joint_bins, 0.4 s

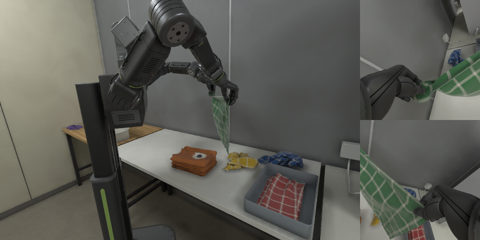R joints 143 39 -136 122 78 -41 81, 507 -113 413, 7 15 -99, 99 14 9, 0, tips 14 38 104, 18 45 106, 4 39 106, -11 39 102, -23 40 92. L joints 131 57 -123 116 72 -62 67, 539 239 412, 9 0 -100, -99 -5 -9, 0, tips 13 -41 104, 18 -48 107, 2 -40 107, -11 -38 102, -23 -40 91. Torso joints 812. Base. Camera 190 -859 547, 11 96 -25, 99 -13 -6

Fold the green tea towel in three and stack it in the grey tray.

127 128 128 127 128 128 128 0 128 128 128 128 128 128 128 128 128 128 128 128 128 128 128 128 128 128 127 128 128 128 0 128 128 128 128 128 128 128 128 128 128 128 128 128 128 128 128 116 133 144
